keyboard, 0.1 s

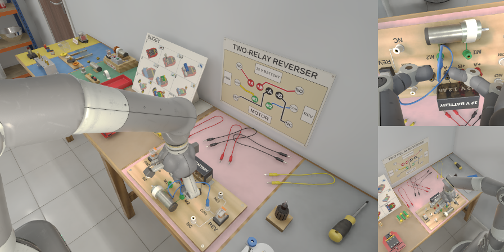R -47 631 441, 0 100 0, -54 0 84, 25, tips 0 -25 158, 30 123 158, 0 23 160, -30 123 158. Base. Camera 1553, -2 66 75, 100 3 0

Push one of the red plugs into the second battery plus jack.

> z3
